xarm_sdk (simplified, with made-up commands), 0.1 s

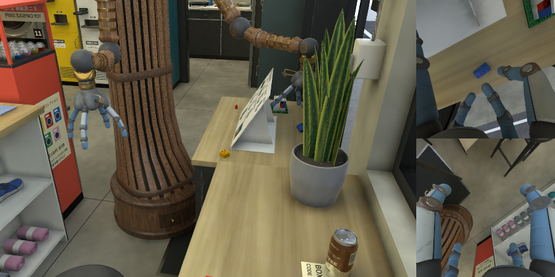R 444 -500 898, 12 0 -99, -70 -71 -8, 195, tips 0 -110 179, 109 0 179, 0 109 179, -109 0 179. L 726 417 879, 1 4 -100, -86 50 1, 80, tips 0 50 179, 153 0 151, 0 -50 179, 0 0 169. Base. Camera 1656 -921 1487, -70 56 -45, 63 78 0
right.set_servo_cartesian([444.0, -500.0, 898.5, -175.3, -4.8, -44.9])
right.set_gripper_position(850)
right.move_thumb(0.0, -109.6, 178.9)
right.move_index(109.4, 0.0, 179.0)
right.move_middle(0.0, 109.4, 179.0)
right.move_ring(-109.4, 0.0, 179.0)
left.set_servo_cartesian([726.1, 417.1, 879.0, 179.5, 2.4, -120.2])
left.set_gripper_position(347)
left.move_thumb(0.0, 49.7, 178.8)
left.move_index(152.9, -0.1, 150.6)
left.move_middle(0.0, -49.6, 178.6)
left.move_ring(-0.2, 0.0, 169.4)
base.move(0.0, 0.0, 0.0)

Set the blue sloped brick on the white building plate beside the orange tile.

left.set_servo_cartesian([736.0, 416.0, 855.9, 179.9, 2.9, -124.7])
left.set_gripper_position(349)
left.move_index(153.5, -0.1, 150.1)
left.move_middle(0.0, -50.2, 178.3)
left.move_ring(10.8, 0.0, 160.4)
base.move(0.1, -0.1, 0.0)
